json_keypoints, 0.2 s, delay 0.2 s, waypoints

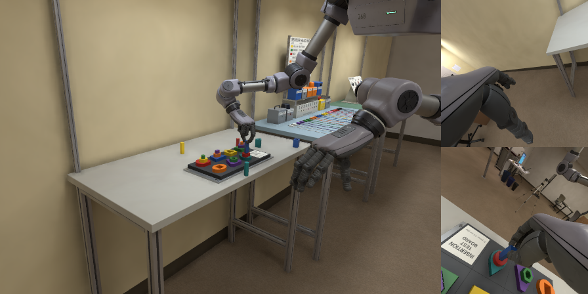R 366 -339 962, -4 5 -100, -54 84 6, 7, tips 15 37 124, 22 60 125, 5 59 125, -12 43 56, -28 40 51. L 493 357 1074, 12 3 -99, -98 18 -11, 96, tips 15 12 123, 26 -105 124, 5 -106 125, -16 -106 122, -40 -102 103. Base. Camera 885 846 1340, -30 -90 -31, -95 31 2
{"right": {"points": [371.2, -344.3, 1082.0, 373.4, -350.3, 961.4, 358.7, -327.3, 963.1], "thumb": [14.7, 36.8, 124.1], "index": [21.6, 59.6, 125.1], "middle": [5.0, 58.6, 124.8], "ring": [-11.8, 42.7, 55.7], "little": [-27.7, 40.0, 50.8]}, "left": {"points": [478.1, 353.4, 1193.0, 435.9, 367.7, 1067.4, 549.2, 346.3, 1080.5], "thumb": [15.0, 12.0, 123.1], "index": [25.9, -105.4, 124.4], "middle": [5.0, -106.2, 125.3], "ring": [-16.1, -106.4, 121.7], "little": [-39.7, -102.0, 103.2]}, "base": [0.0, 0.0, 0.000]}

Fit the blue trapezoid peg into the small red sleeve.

{"right": {"points": [371.7, -344.8, 1071.3, 371.9, -347.1, 950.9, 361.3, -330.2, 952.2], "thumb": [18.1, 63.1, 112.9], "index": [20.6, 44.6, 119.2], "middle": [5.0, 45.9, 118.3], "ring": [-11.5, 41.7, 56.2], "little": [-27.5, 40.1, 50.8]}, "left": {"points": [478.3, 353.2, 1193.0, 436.1, 367.9, 1067.4, 549.3, 346.5, 1080.4]}, "base": [0.4, 0.0, 0.000]}
